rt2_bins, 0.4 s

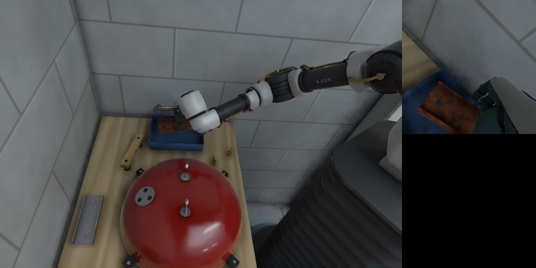R 293 -622 82, -1 -2 -100, -34 -94 2, 35, tips 15 12 125, 15 79 125, 6 45 63, -10 42 56, -22 42 51. Base. Camera 676 -37 808, -44 -51 -74, -82 56 11

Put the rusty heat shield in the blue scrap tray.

0 128 127 124 128 128 128 203 128 128 128 128 128 128 128 128 128 128 128 128 128 128 128 128 128 128
